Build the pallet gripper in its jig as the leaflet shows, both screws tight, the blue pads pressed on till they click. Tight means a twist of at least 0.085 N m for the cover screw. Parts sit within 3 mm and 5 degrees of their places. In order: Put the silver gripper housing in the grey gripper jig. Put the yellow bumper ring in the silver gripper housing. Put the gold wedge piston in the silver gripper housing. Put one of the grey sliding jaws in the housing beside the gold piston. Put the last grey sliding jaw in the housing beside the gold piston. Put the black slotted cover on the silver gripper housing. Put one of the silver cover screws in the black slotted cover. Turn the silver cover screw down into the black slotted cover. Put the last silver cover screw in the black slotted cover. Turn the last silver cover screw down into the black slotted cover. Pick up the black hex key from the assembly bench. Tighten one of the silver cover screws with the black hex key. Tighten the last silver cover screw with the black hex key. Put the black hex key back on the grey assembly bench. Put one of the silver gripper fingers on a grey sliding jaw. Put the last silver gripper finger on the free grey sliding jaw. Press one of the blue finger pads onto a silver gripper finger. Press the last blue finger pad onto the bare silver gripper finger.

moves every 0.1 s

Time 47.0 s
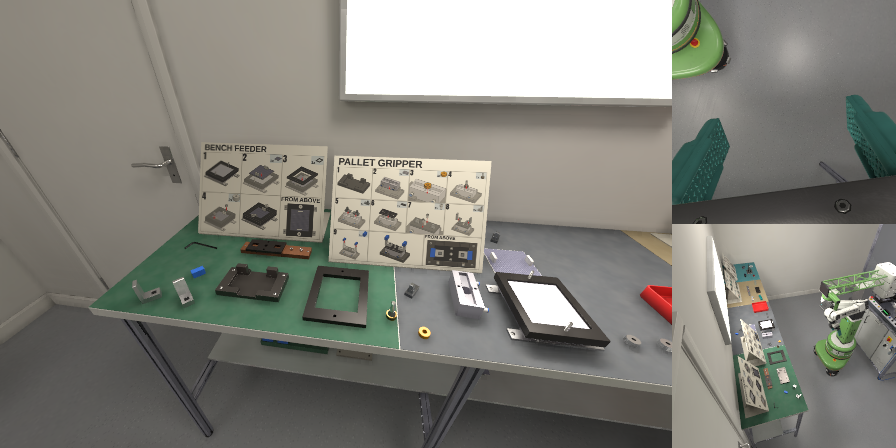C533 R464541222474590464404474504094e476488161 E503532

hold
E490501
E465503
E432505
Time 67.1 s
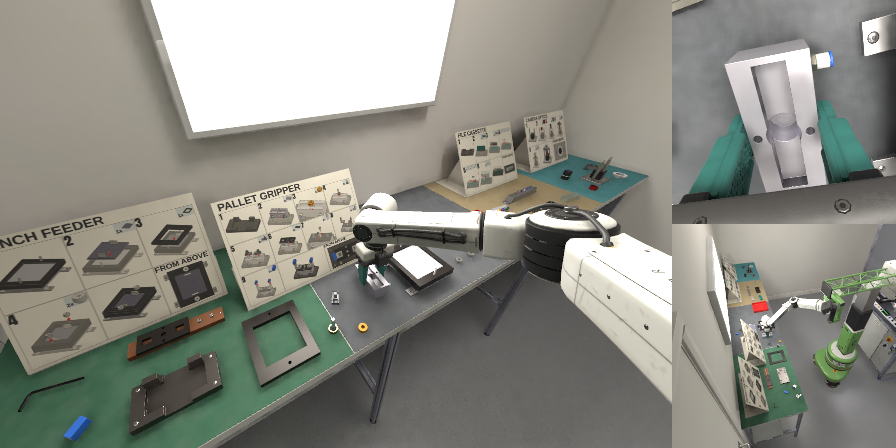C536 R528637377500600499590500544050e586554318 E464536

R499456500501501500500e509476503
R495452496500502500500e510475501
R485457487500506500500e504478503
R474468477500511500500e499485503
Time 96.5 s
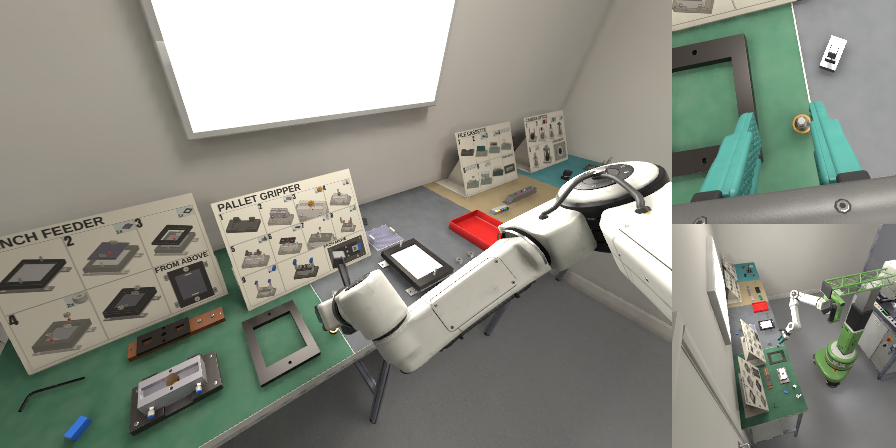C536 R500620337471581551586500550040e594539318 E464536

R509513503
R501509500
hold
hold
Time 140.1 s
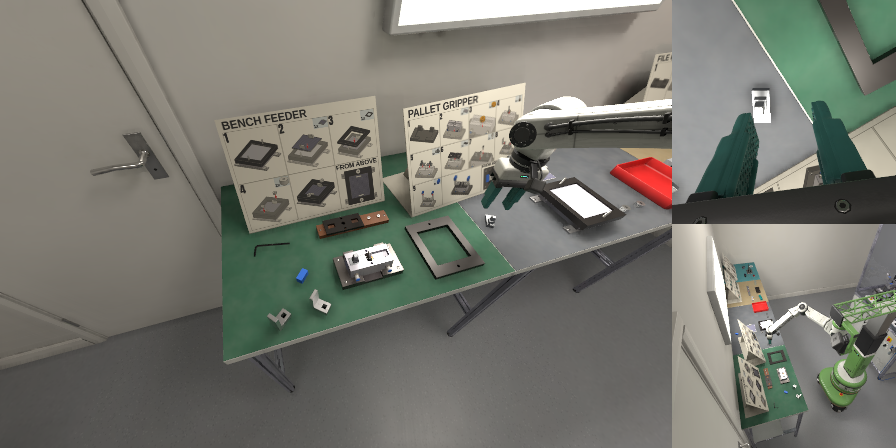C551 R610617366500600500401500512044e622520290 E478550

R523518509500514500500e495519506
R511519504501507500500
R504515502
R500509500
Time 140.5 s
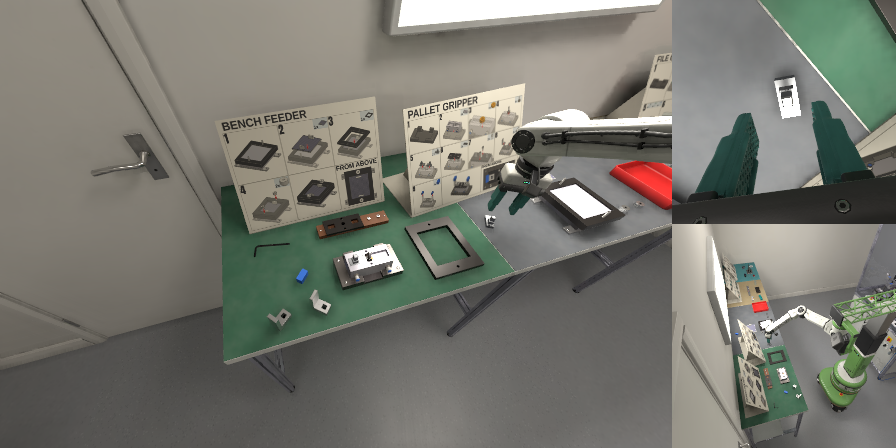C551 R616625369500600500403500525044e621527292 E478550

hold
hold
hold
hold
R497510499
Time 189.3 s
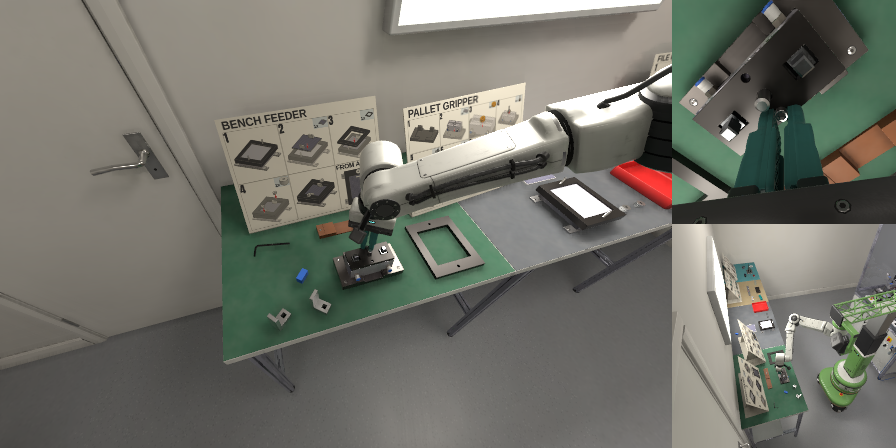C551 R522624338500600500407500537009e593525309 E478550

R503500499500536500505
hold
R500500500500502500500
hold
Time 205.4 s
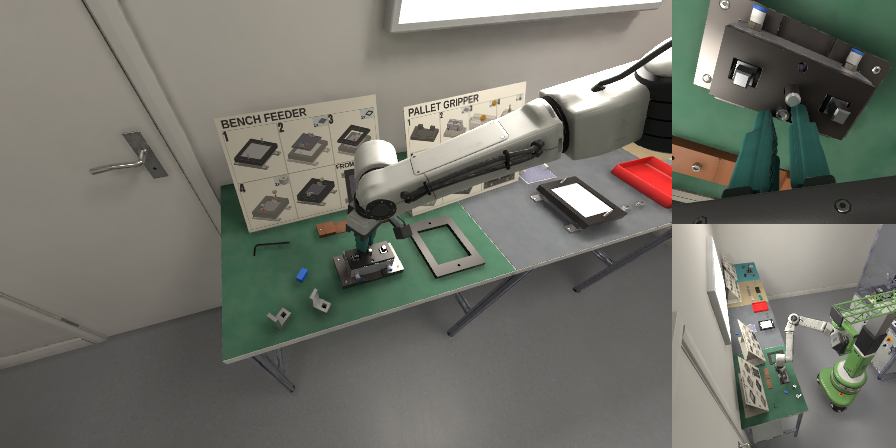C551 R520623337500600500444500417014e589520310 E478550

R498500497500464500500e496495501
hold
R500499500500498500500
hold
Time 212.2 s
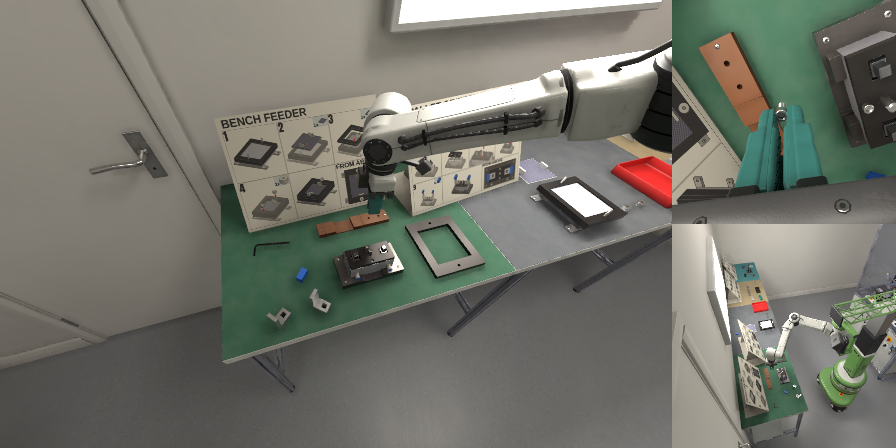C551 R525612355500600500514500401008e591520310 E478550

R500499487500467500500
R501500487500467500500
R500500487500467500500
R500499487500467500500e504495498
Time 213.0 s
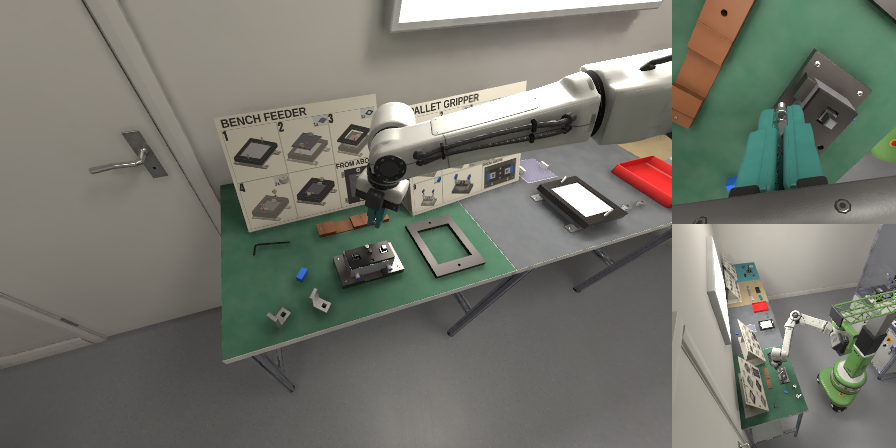C551 R526611345500600500590500456008e596518308 E478550

R500500486500467500500e504495498
R500499487500467500500e504496498
R500500487500467500500e504497498
R500500487500467500500e503495498
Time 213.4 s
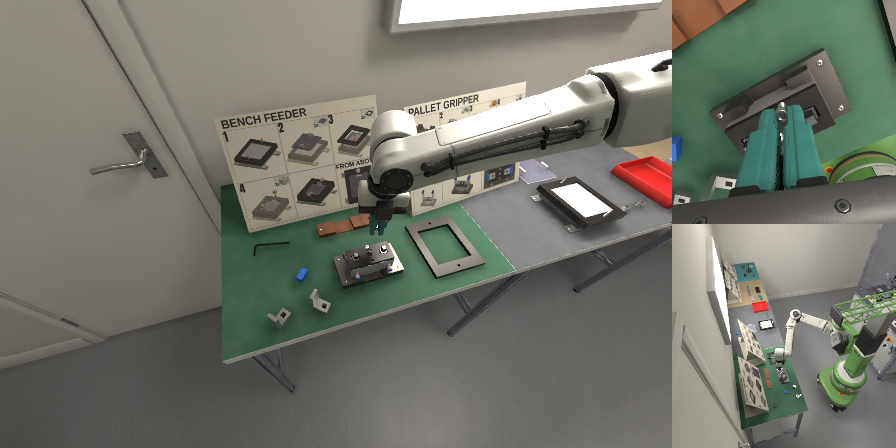C551 R526612339500600500600500504008e597517307 E478550

R500500487500467500500e503495498
R500499487500467500500e503495498
R501499487500467500500e503494498
R500500487500468500500
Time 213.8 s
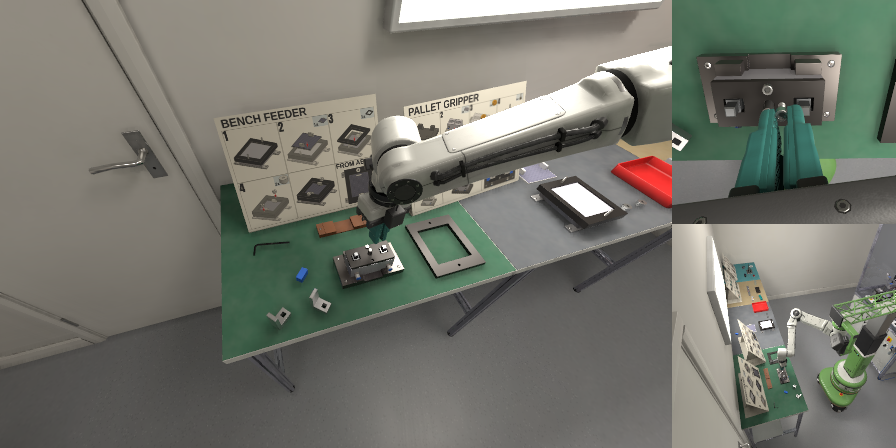C551 R526611334500600500586500550008e598514306 E478550

R500500487500468500500
R500500487500468500500
R500501488500469500500
R500506489499474500500e500498500
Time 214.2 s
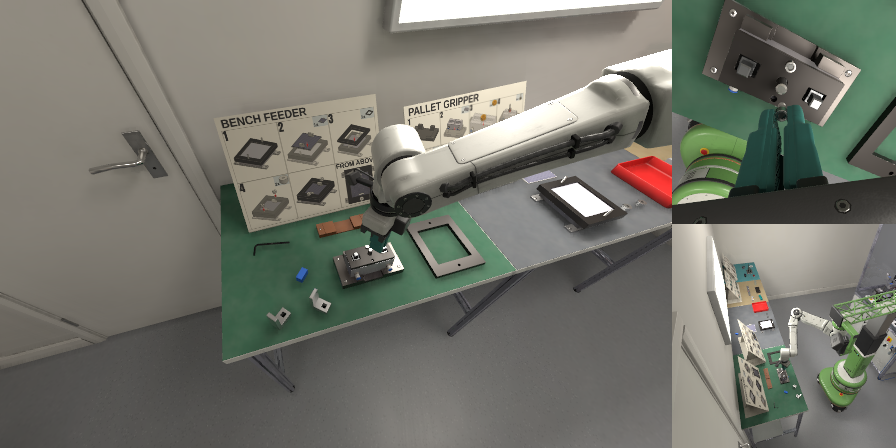C551 R526612328500600500554500584008e599514305 E478550

R500511492499481500500
R500514496500490500500
R500514499
R500509499
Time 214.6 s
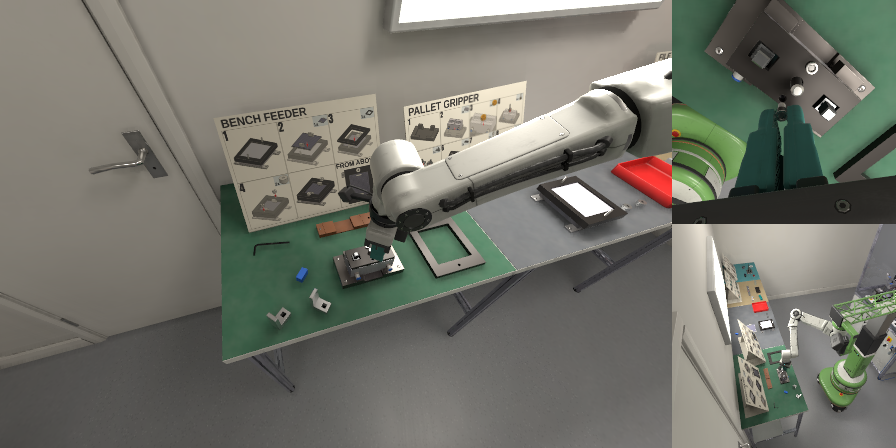C551 R526617326500600500538500592008e598516306 E478550

R500503500500500500500
hold
hold
hold
R500502500
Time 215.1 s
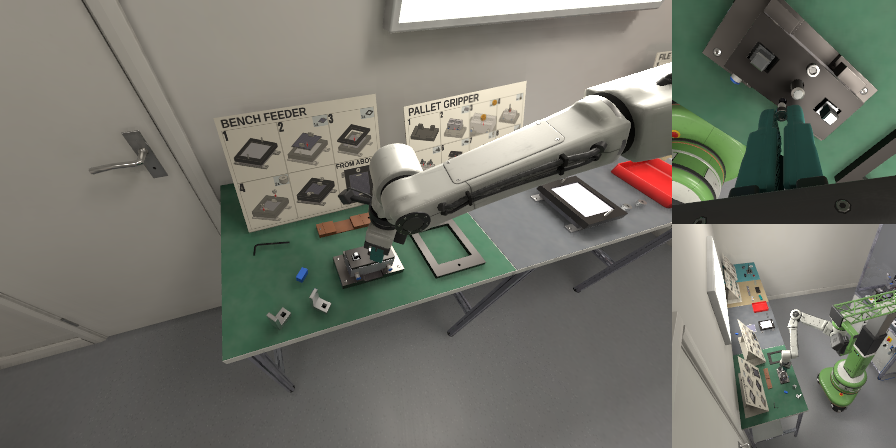C551 R526618326500600500538500592008e598517306 E478550

R500505500
R500507500
R500506500
hold
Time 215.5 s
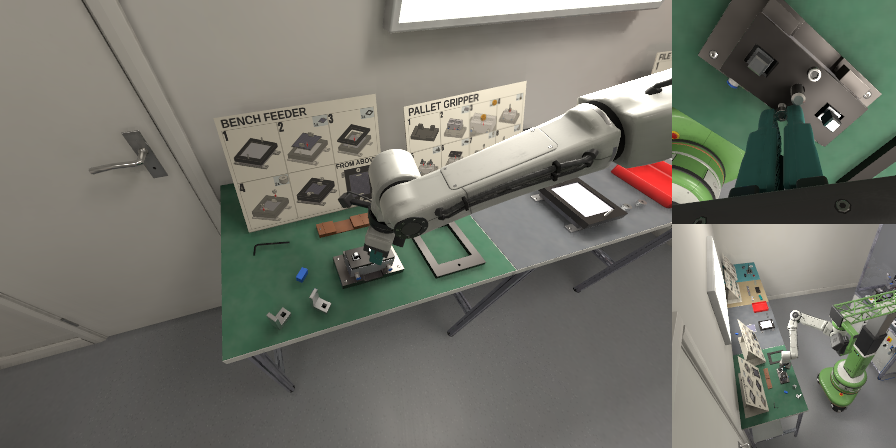C551 R526621326500600500538500592008e598519307 E478550

hold
hold
R501503500
R501506500
hold
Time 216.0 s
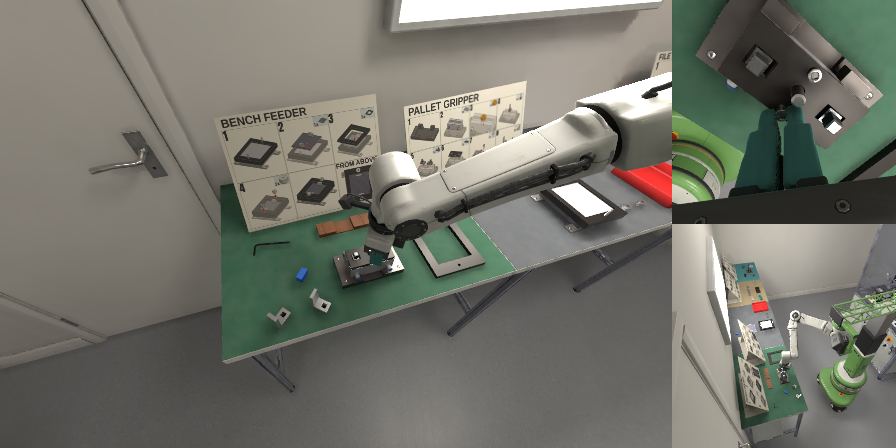C551 R526622326500600500538500592008e598520307 E478550

hold
R499500499500524500500
R497500497501549500500e506513498
R496500497501560500500
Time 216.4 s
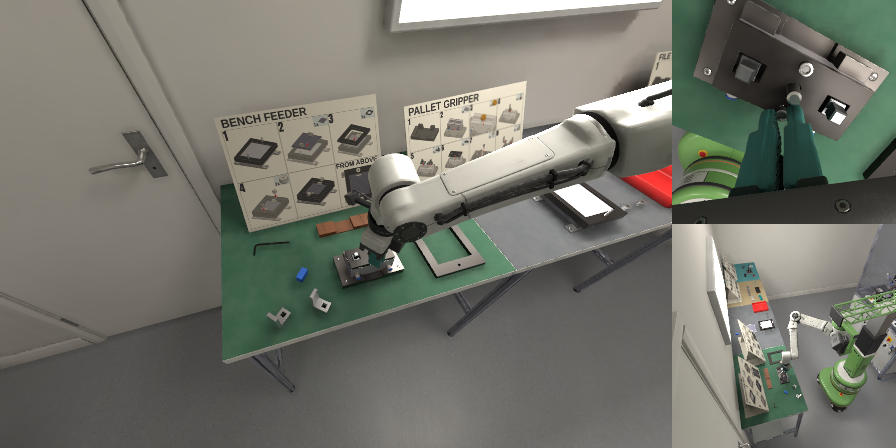C551 R526622325500600500567500574008e599523306 E478550

R496500498500561500500e504515498
R495500499500561501500e503516498
R495500500500561500500e502518498
R495500501500561500500e501520498
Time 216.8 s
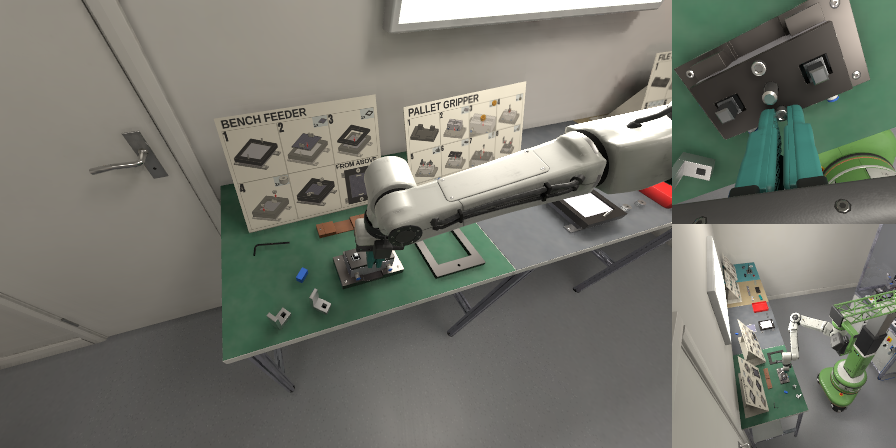C551 R524623325501600500600499494008e600530305 E478550

R496500502500556500515e503518497
R497500502500536501506e502510498
hold
R500500500501502500500
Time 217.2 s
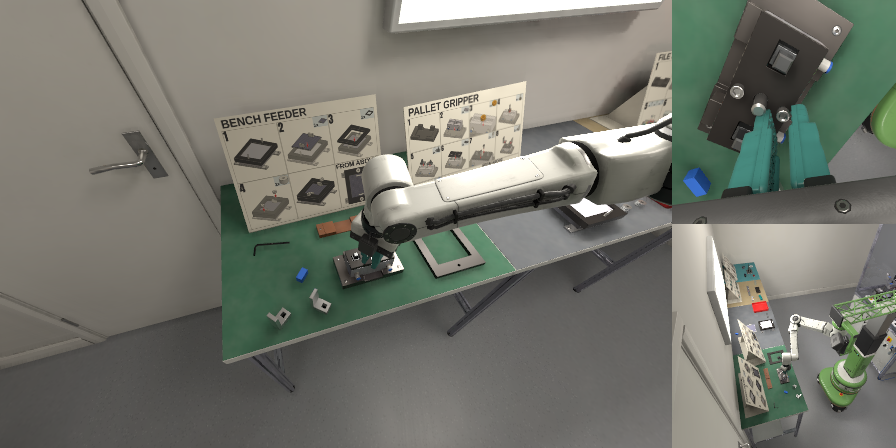C551 R523622325500600500582500443019e601535305 E478550

R500500499500496500500
R502501499500475500500
R503501499500453500500
R504501499500441500500
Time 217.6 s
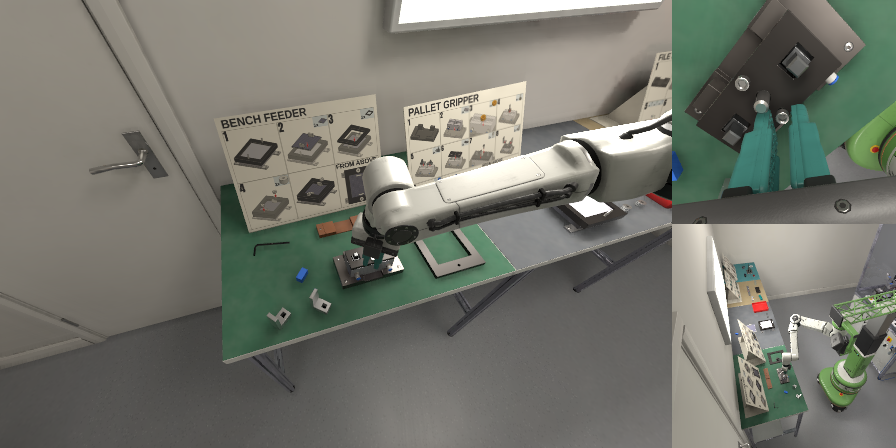C551 R523623325500600500597500475014e601532305 E478550

R505500499500439500500e496481503
R505500500500439500500e496480503
R504499502500440500500e495481503
R503500503500440500500e496485502
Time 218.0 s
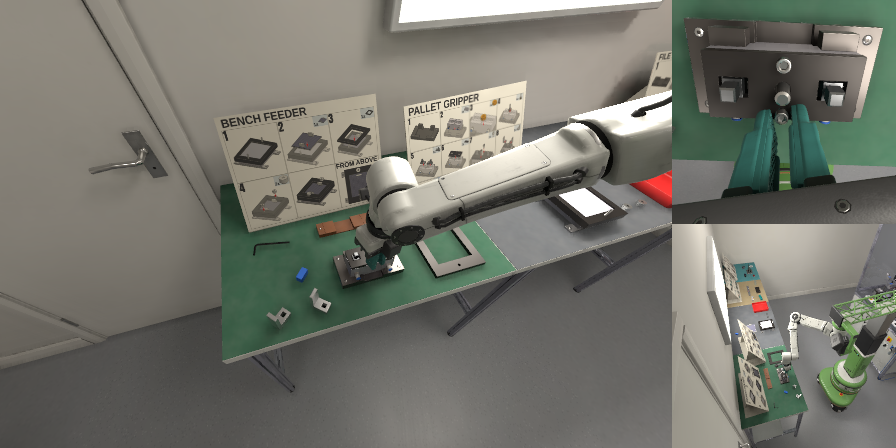C551 R525623325500600500580500559014e599524306 E478551

R503498503500443500486
R502500501500464500500
R500499501500486500500
hold
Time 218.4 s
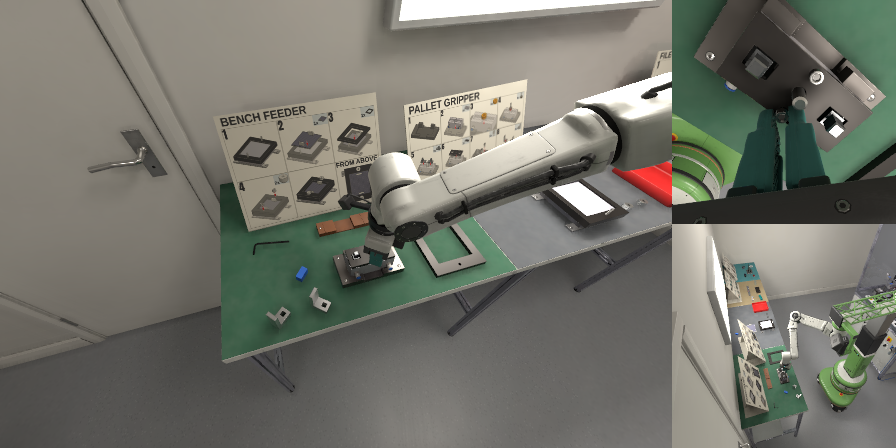C551 R526622326500600500538500593009e598520307 E478550

hold
hold
R500500500500505500500e501499500
R499500499500525500500e501504500
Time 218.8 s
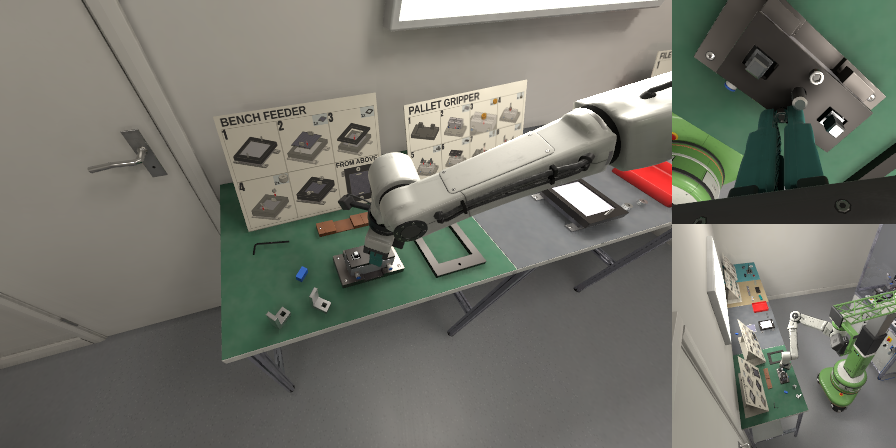C551 R526622326500600500540500592009e598520307 E478550

R498500497500547500500
R497500497500558501500
R496500498500560500500e506515497
R495500499500561500500e503516498
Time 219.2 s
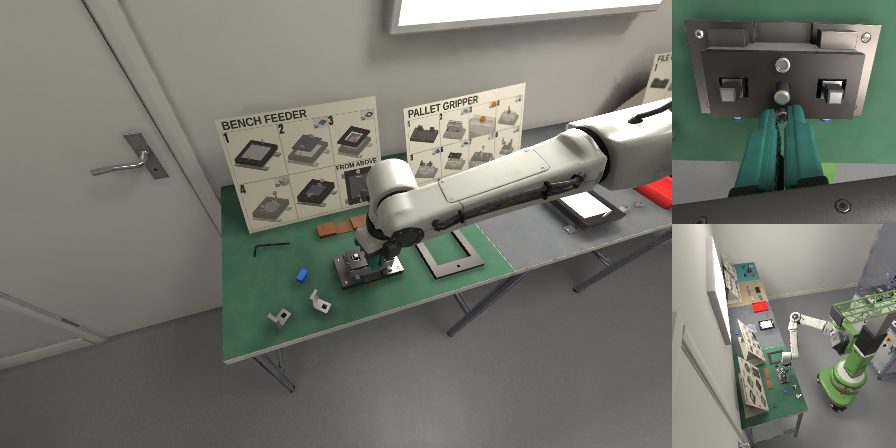C551 R525624325500600500592500538009e600527306 E478550

R495500500500561500500e502518498
R495500501500561500500e504517497
R496500501501557500514
R497500501500536500505
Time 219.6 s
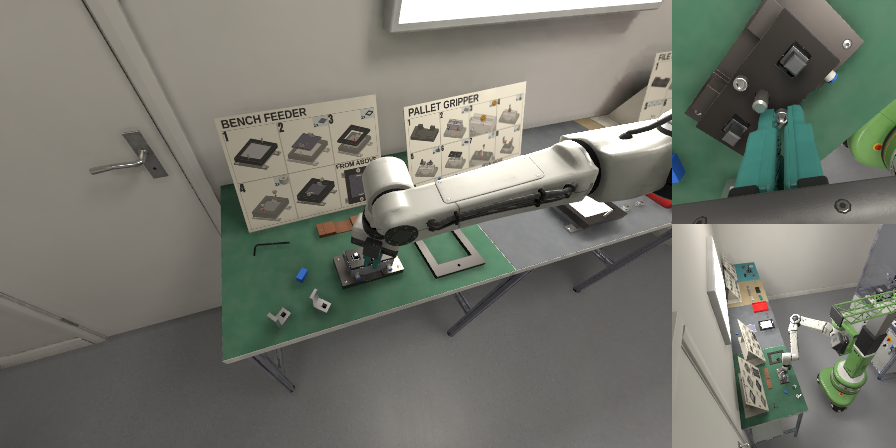C551 R523623325500600500589500453009e601534305 E478550

R499500501500513500500
hold
hold
hold
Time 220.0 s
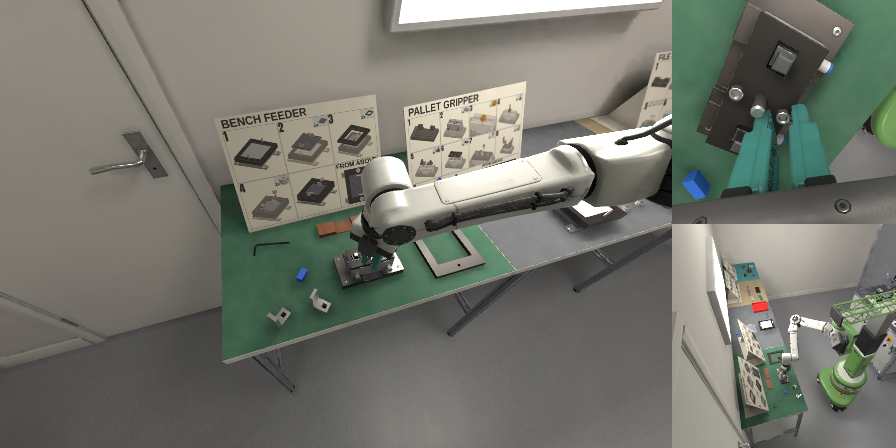C551 R523623325500600500583500444014e601535305 E478550

hold
hold
hold
R501499499500476500500
R503499498500451500500
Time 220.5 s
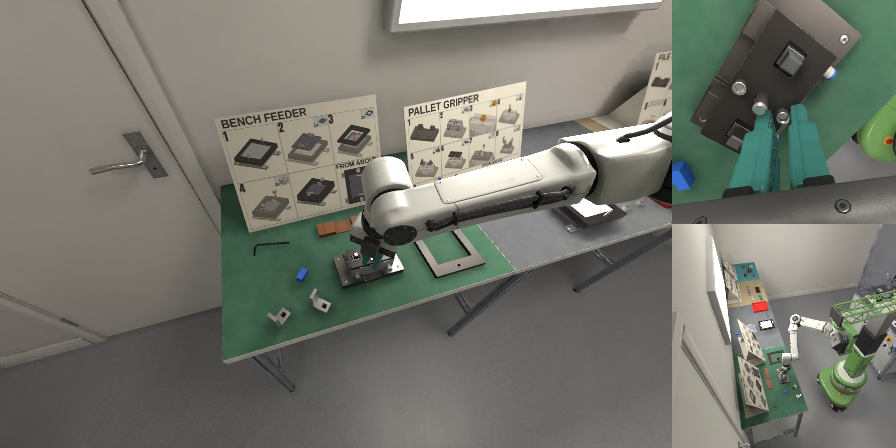C551 R523623325500600500593500464014e601534305 E478550

R505500498500440500500e497481503
R505500500500439500500e497478503
R504499501500439500500e495480504
R504499501500439500500e497483502
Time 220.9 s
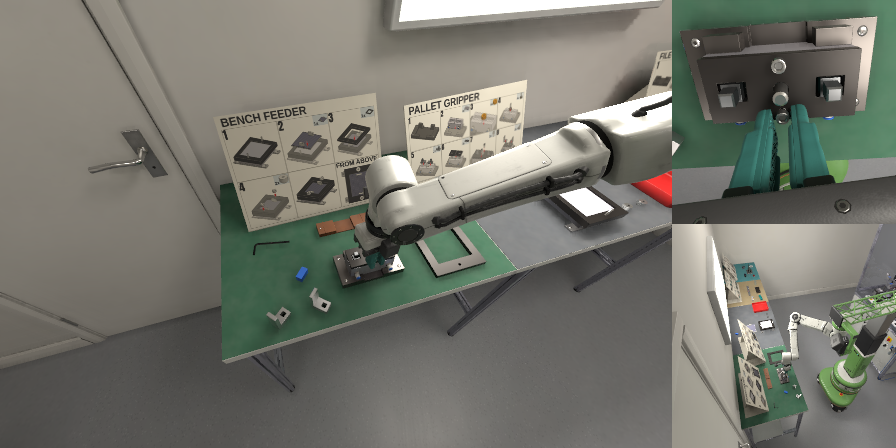C551 R525622325500600500586500550014e599526306 E478551

R504499503500439500500e496483502
R503500503500444500486e495486502
R501499502500464500500
hold
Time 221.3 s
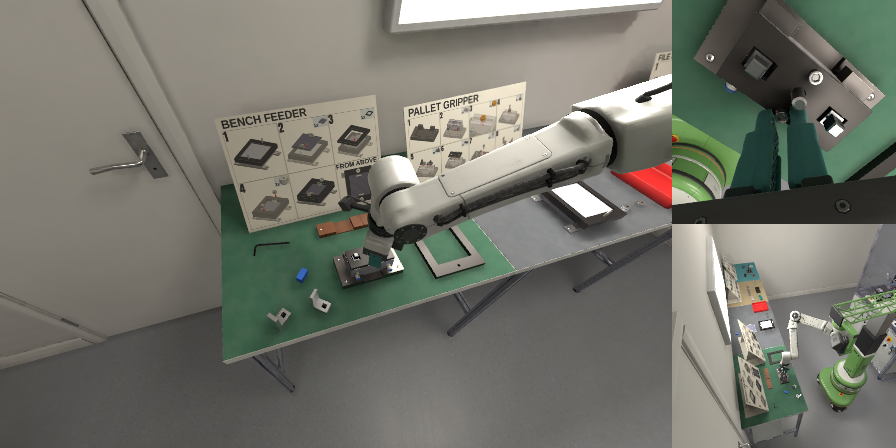C551 R526623326500600500538499592010e597521307 E478550

hold
hold
hold
R500500500500504500500
R499500499500524500500
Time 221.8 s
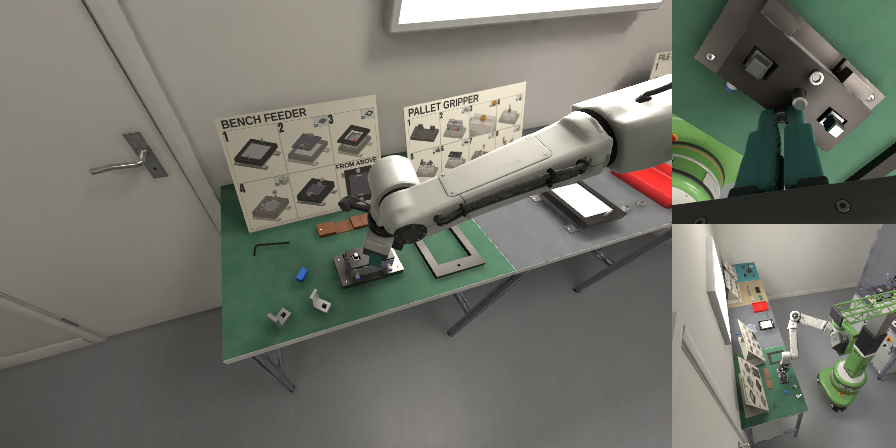C551 R526623326500600500539500592009e598521307 E478550

R498500497500547500500e506512498
R497500497500559500500
R496500497500561500500e504515498
R496500498500560501500e503516498
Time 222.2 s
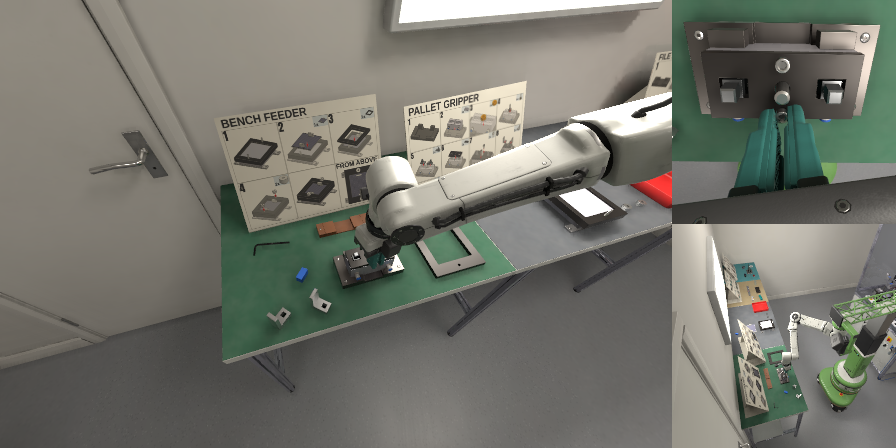C551 R525623325501600500593499538009e600526306 E478550

R495500499500560501500
R495500500500561500500
R495500501500557500514
R497500501500536501505e502510498
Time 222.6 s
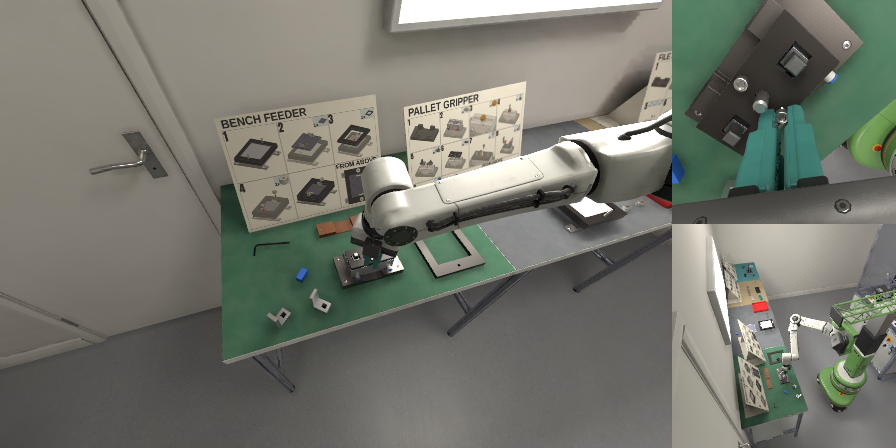C551 R523623325501600500589499454009e601535305 E478550

R499500500500513501500
R499500500500502500500
hold
hold
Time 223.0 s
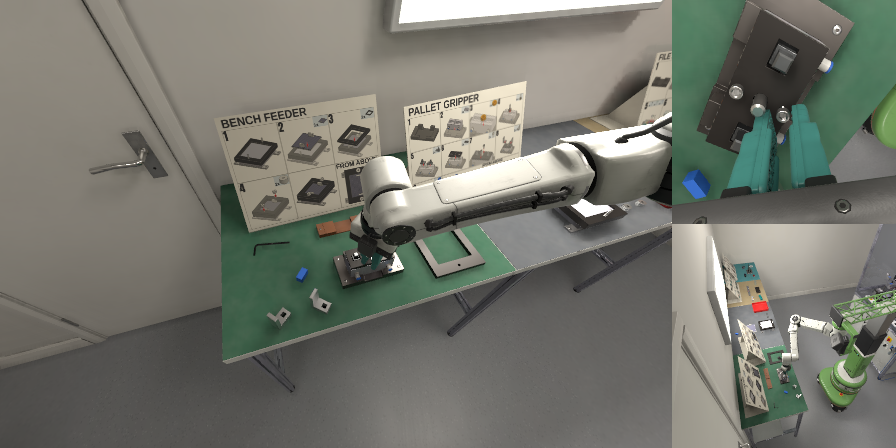C551 R523623325500600500582500443014e601535305 E478550

R501500500500496500500
R502500499500475500500
R504499498500453500500
R504499499500442500500e497481503
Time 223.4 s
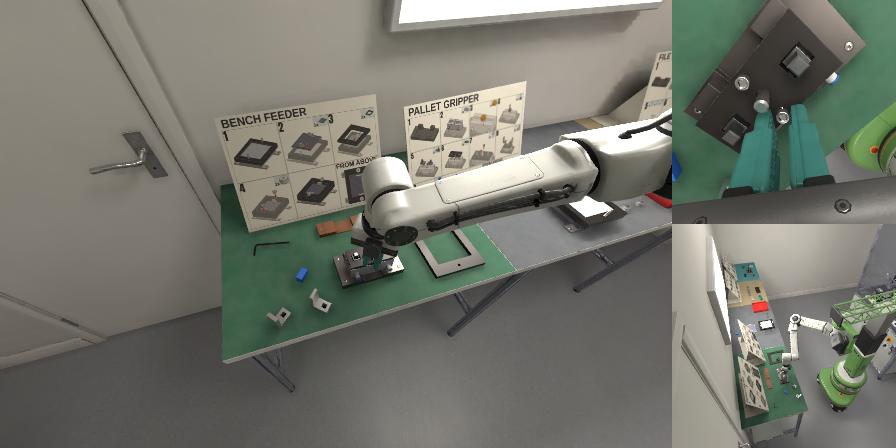C551 R523623325500600500597500475014e601532305 E478550

R505499500500439500500e496481503
R505500501500439500500e496481503
R504500502500439501500
R503500502500439500500
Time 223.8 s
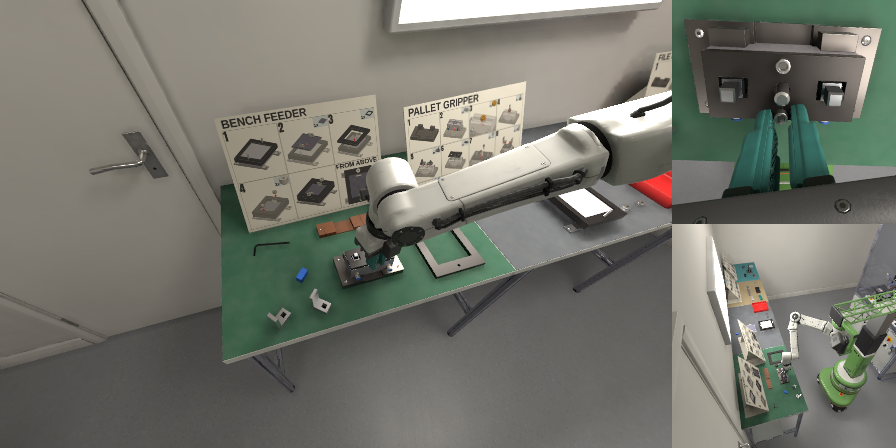C551 R525623325500600500580500560014e599524306 E478550

R503499503500443500486
R502499502500464500500
hold
hold
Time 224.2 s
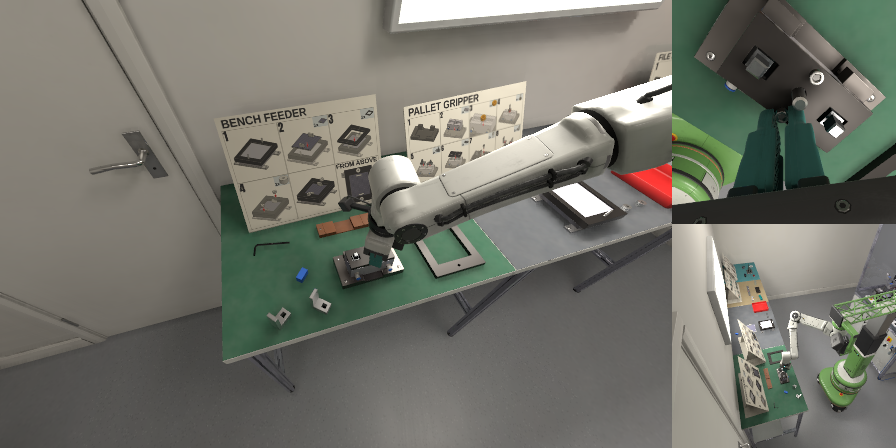C551 R526623326500600500538500593009e598521307 E478550

R500500500500500500500
hold
R500500500500504500500
R499500499500525500500e500503500
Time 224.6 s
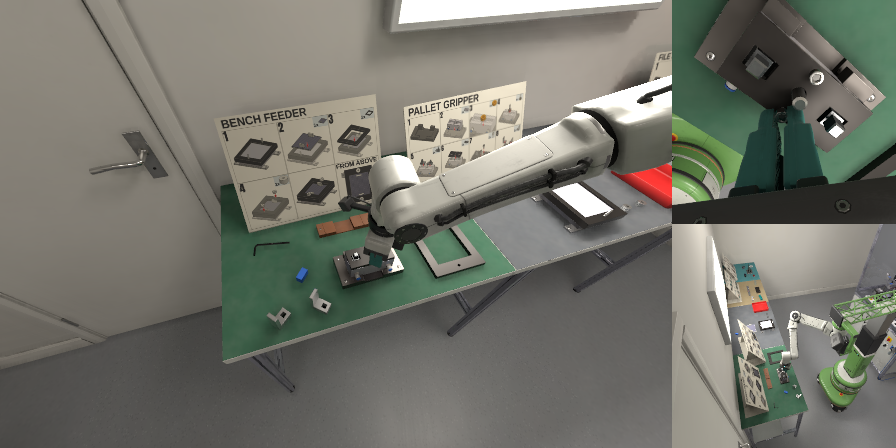C551 R526623326500600500540500592008e598521307 E478550

R498500497500547500500
R497500497500558500500
R496500498500561500500
R496500499500561500500e503518498
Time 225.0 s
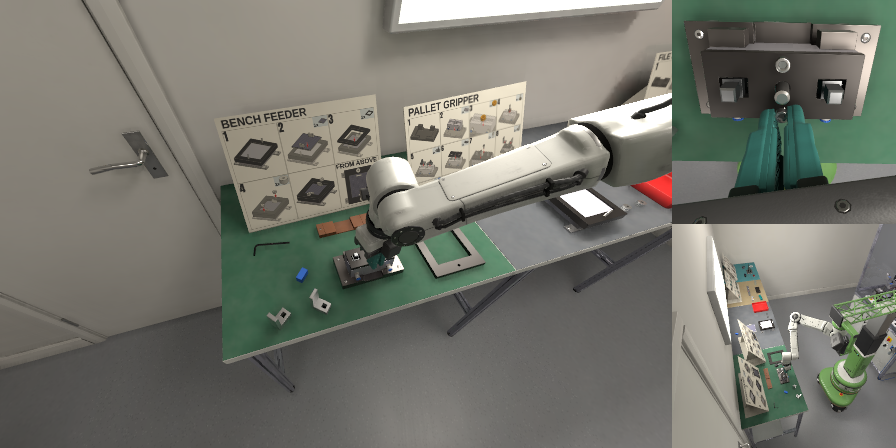C551 R525623325500600500592500538008e600527306 E478550

R495500500500561500500e503515498
R495500501500561500500e502516498
R495500501500557500515e503518497
R497500501500536500506e502511498
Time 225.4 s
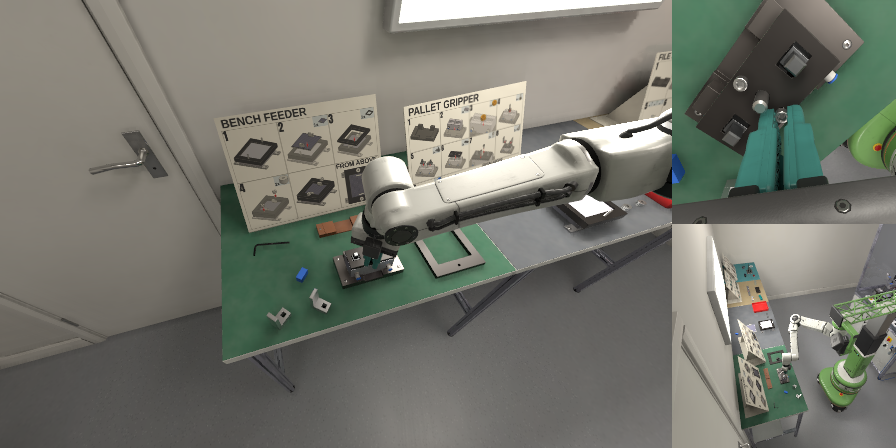C551 R523623325500600500589500453008e601534305 E478550

hold
hold
R500500500500500500500
hold
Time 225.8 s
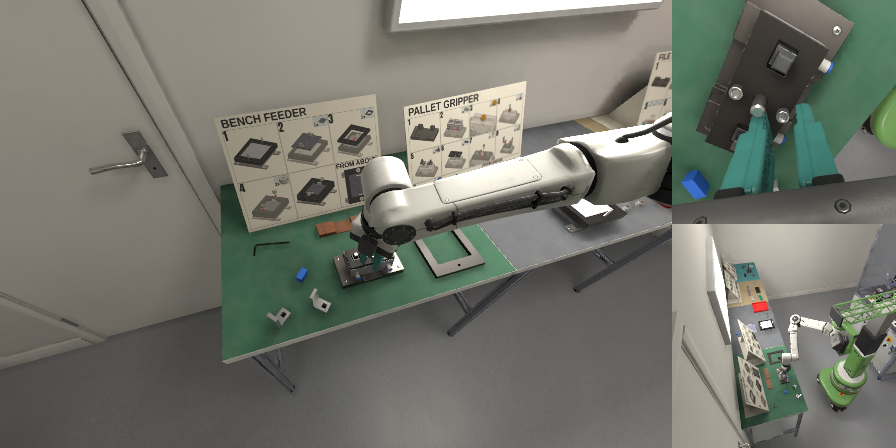C551 R523623325500600500582500443016e601535305 E478550

hold
hold
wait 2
R502499499500475500500
R503499498500450500500
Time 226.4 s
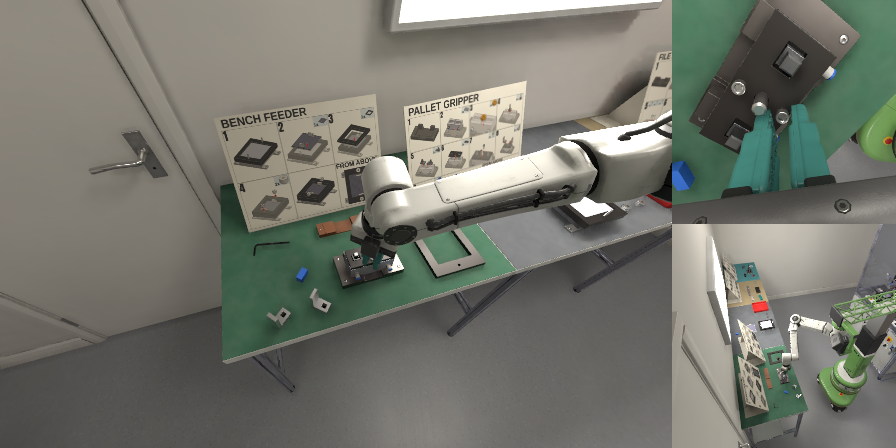C551 R523623325500600500594500465014e601534305 E478550

R504499499500440500500e497481503
R504500500500440500500e496481503
R505500501500440500500e496481503
R505500502500439501500e498481502
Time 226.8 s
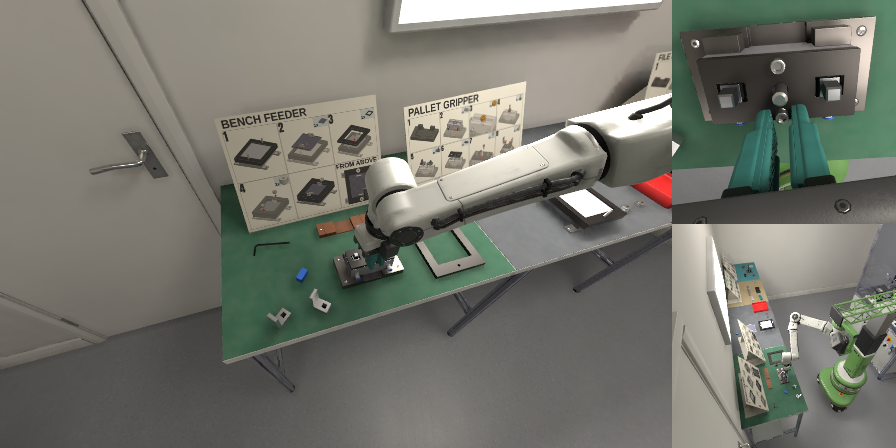C551 R525623325500600500587500550014e599526306 E478550

R504499502500439500500e496482502
R503499503500443500486
R501500502500464500500
R501499501500487500500
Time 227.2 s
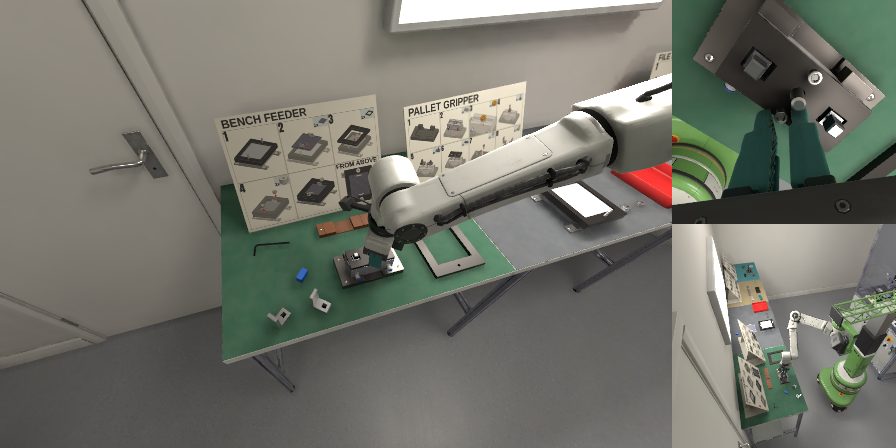C551 R526623326500600500538500592014e597520307 E478550

hold
hold
R500499500500500500500
R500499500500504500500
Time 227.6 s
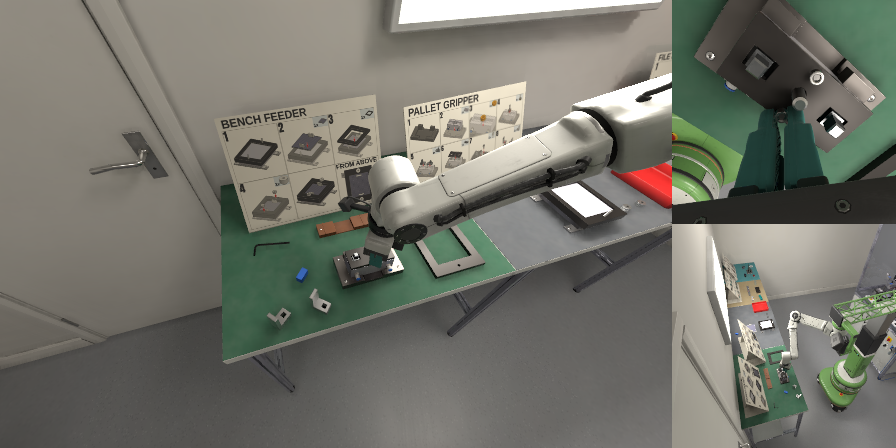C551 R526623326500600500539500592009e597520307 E478550

R499499499500525500500
R498499497500547500500
R497499497500558500500e505515499
R496499498500560500500
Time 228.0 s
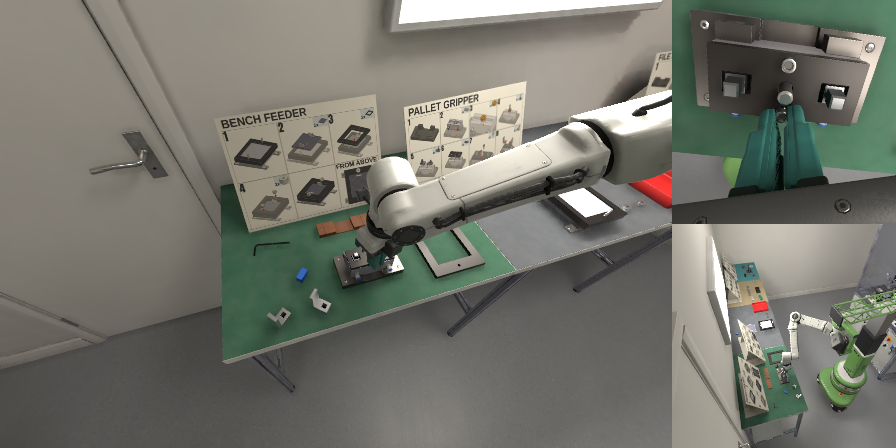C551 R525623325500600500588500548009e599525306 E478550

R495499499500561500500
R495499500500561500500e503515498
R495499501500561500500
R496499501500556500514
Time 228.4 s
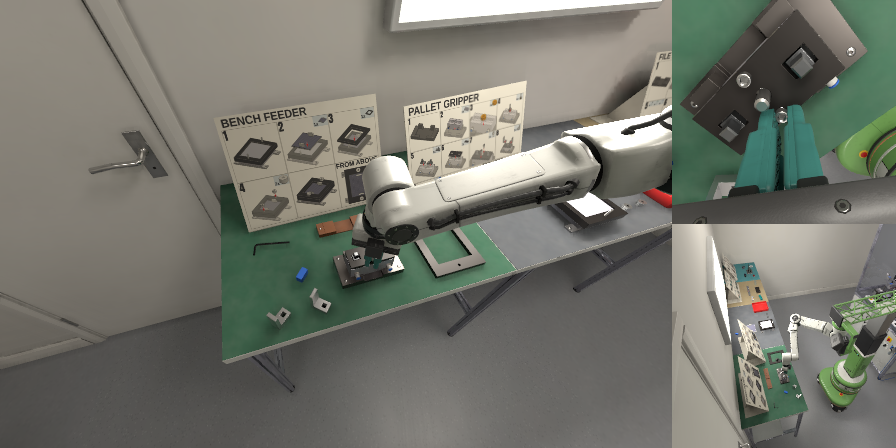C551 R523623325500600499593499462009e600532305 E478550

R497499501501536500505
hold
R499499500500502500500
R500500500500496500500
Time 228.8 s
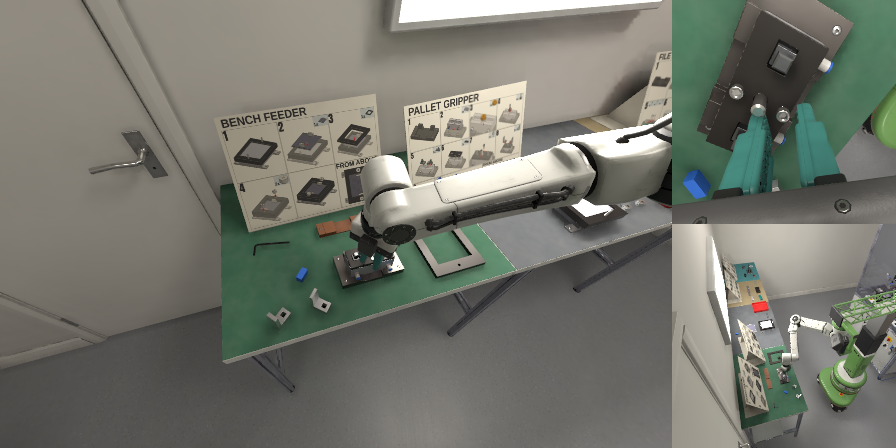C551 R523622325500600500583500444018e601535305 E478550

R502500499500475500500
R504500498500453500500e499484502
R505500498500441500500e497480503
R504500500500439500500e496481503
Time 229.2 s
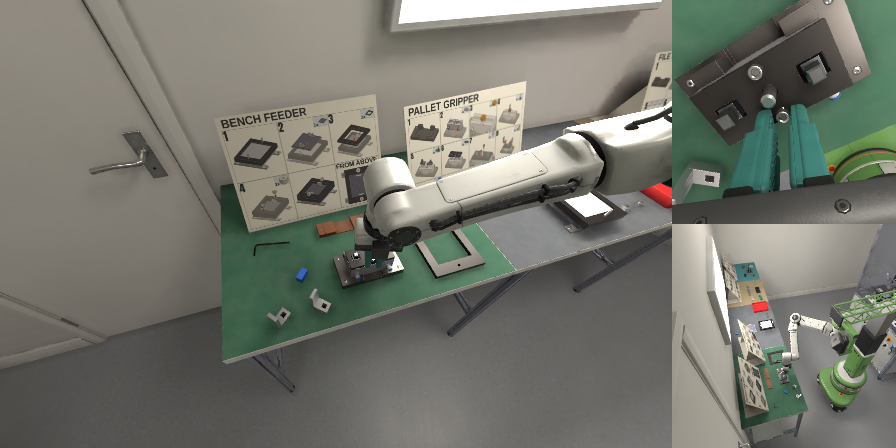C551 R524623325500600500600499508014e600530306 E478550

R505500501500439500500e497481502
R505499502500440500500
R504499502499440500500
R502499503500443500486
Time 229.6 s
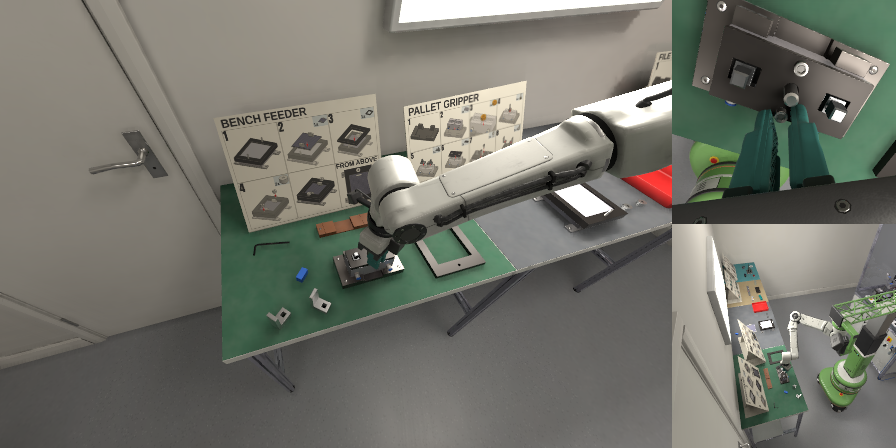C551 R526623326500600500557500582014e598522306 E478550

R501500502500464500500
R501500501500486500500
hold
hold
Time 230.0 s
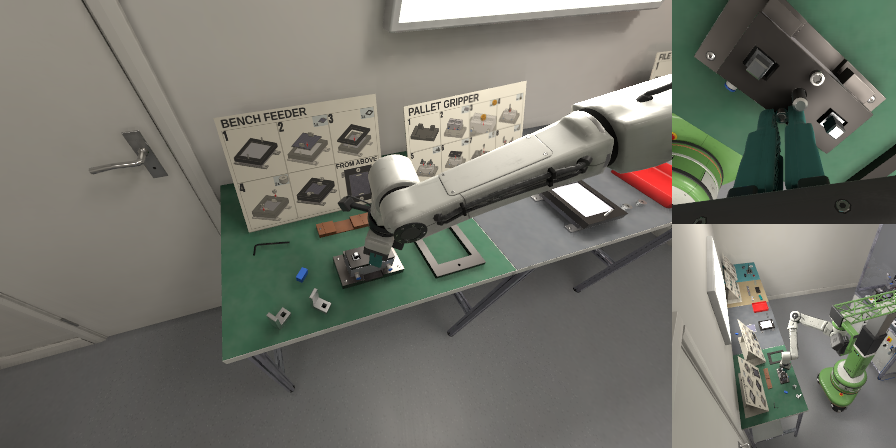C551 R526623326500600500537500593009e598521307 E478550

hold
R500499500500505500500
R499499498500525500500e500502500
R498499497500547500500
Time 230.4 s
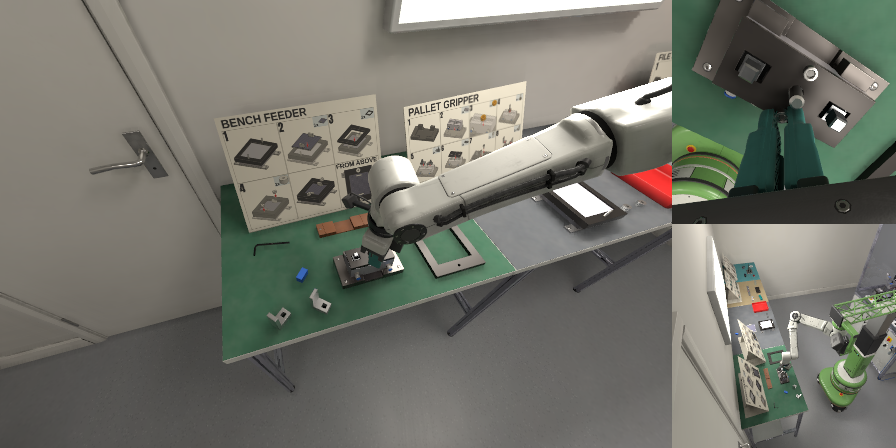C551 R526623326500600500559500581009e598522307 E478550

R497499497500558500500
R496499498500560500500
R496499498500561500500e503517498
R495499499500561500500e503514498
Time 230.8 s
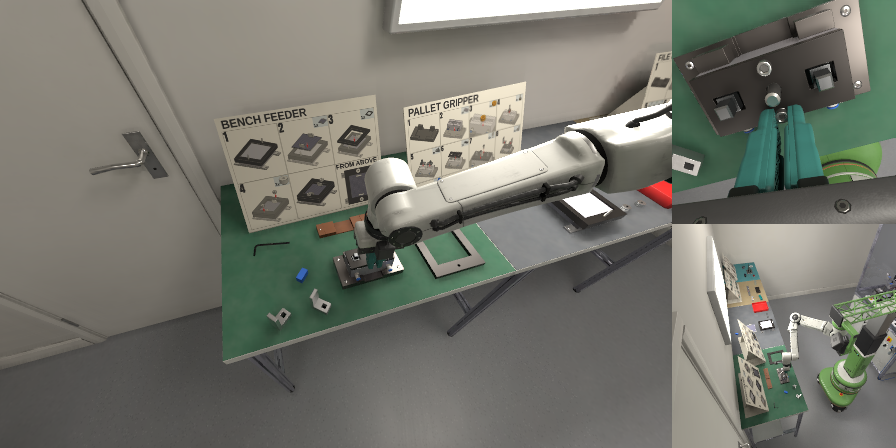C551 R524623325500600500600500505009e600529306 E478550

R495499500500561500500
R496499501500557500514
R497499501500536500505
hold
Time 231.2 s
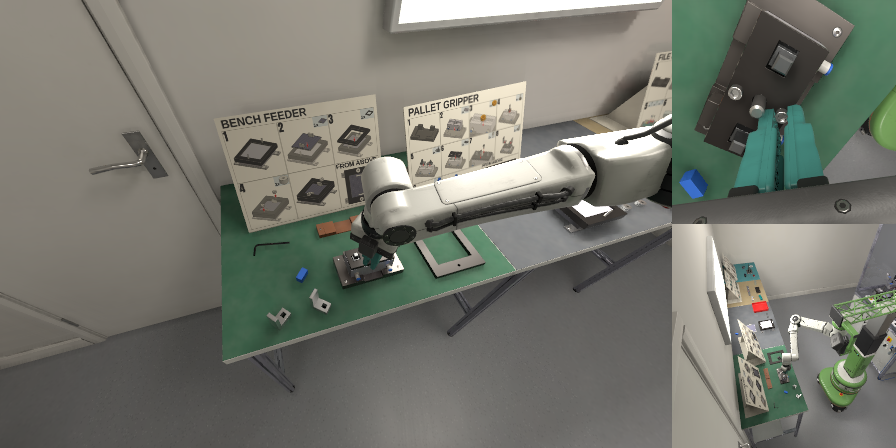C551 R523623325500600500583500444009e601535305 E478550

hold
R500499500500500500500
hold
hold
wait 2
